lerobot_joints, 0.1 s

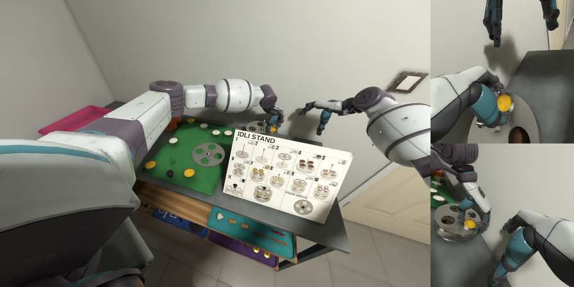R joints 95 11 -68 50 90 -50 -30, 960 104 194, 11 18 -98, 52 83 21, 119, tips 21 -14 152, 30 130 154, 6 130 154. L joints 97 44 -87 76 66 -49 27, 905 268 102, -1 1 -100, -98 21 1, 46, tips 21 -26 153, 34 -92 155, 9 -92 154. Torso joints 506. Base. Head 42 43. Camera 159 56 630, 54 49 -69, 67 -74 0
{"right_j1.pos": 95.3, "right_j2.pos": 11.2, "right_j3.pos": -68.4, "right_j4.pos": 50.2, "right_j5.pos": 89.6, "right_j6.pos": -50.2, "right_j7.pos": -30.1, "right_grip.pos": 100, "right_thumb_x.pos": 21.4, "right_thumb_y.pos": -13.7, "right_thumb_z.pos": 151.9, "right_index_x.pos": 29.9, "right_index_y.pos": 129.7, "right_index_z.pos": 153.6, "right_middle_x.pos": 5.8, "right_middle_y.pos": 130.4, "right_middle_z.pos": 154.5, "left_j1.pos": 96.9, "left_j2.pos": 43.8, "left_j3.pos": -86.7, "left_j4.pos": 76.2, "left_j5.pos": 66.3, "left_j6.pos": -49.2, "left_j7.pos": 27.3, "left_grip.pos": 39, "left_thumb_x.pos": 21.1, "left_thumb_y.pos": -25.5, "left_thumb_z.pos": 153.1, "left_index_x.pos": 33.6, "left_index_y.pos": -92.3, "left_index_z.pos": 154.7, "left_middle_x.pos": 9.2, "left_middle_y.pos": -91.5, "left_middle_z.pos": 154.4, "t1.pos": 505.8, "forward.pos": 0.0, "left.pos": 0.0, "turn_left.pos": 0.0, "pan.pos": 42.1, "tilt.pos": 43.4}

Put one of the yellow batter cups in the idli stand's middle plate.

{"right_j1.pos": 95.3, "right_j2.pos": 11.2, "right_j3.pos": -68.4, "right_j4.pos": 50.1, "right_j5.pos": 89.7, "right_j6.pos": -50.2, "right_j7.pos": -30.1, "right_grip.pos": 100, "right_thumb_x.pos": 21.2, "right_thumb_y.pos": -13.5, "right_thumb_z.pos": 151.9, "right_index_x.pos": 30.0, "right_index_y.pos": 129.5, "right_index_z.pos": 153.6, "right_middle_x.pos": 5.7, "right_middle_y.pos": 130.2, "right_middle_z.pos": 154.5, "left_j1.pos": 97.6, "left_j2.pos": 42.7, "left_j3.pos": -87.5, "left_j4.pos": 75.4, "left_j5.pos": 65.8, "left_j6.pos": -51.4, "left_j7.pos": 27.1, "left_grip.pos": 26, "left_thumb_x.pos": 22.4, "left_thumb_y.pos": -41.1, "left_thumb_z.pos": 150.7, "left_index_x.pos": 32.5, "left_index_y.pos": -83.5, "left_index_z.pos": 153.3, "left_middle_x.pos": 8.2, "left_middle_y.pos": -83.5, "left_middle_z.pos": 151.4, "t1.pos": 505.9, "forward.pos": 0.0, "left.pos": 0.0, "turn_left.pos": 0.0, "pan.pos": 42.1, "tilt.pos": 43.4}
